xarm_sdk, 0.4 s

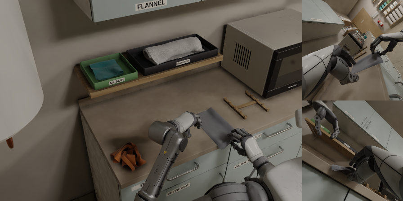R 550 -25 24, 89 21 -41, 39 10 91, 25, tips 15 31 134, 25 72 135, 6 73 135, -11 71 131. L 572 156 101, 35 -40 -85, -42 74 -53, 35, tips 14 -25 134, 25 -76 135, 7 -76 135, -11 -77 131. Base. Camera -330 543 996, 78 -18 -61, -23 -97 -1
right.set_servo_cartesian([550.1, -24.9, 24.0, 114.0, 0.3, 103.6])
right.set_gripper_position(207)
right.move_thumb(15.4, 31.2, 133.6)
right.move_index(24.7, 72.0, 134.8)
right.move_middle(6.4, 73.2, 135.0)
right.move_ring(-11.4, 71.1, 131.2)
left.set_servo_cartesian([571.5, 155.7, 101.3, -148.1, 5.0, -147.0])
left.set_gripper_position(288)
left.move_thumb(14.3, -24.9, 134.1)
left.move_index(24.6, -76.0, 135.2)
left.move_middle(6.7, -76.3, 135.2)
left.move_ring(-11.3, -77.0, 131.0)
base.move(0.0, 0.0, 0.0)

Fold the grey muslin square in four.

right.set_servo_cartesian([559.6, -23.1, 23.5, 115.6, 0.2, 103.6])
right.set_gripper_position(204)
right.move_thumb(15.0, 30.5, 134.1)
right.move_index(24.7, 71.8, 134.7)
right.move_middle(6.4, 72.0, 135.0)
right.move_ring(-11.4, 70.7, 131.2)
left.set_servo_cartesian([571.4, 155.5, 101.4, -148.1, 5.0, -147.0])
left.set_gripper_position(287)
left.move_thumb(14.5, -24.7, 134.1)
left.move_index(24.6, -76.1, 135.1)
left.move_middle(6.7, -76.4, 135.2)
left.move_ring(-11.3, -76.2, 130.9)
base.move(-0.2, 0.0, 0.0)
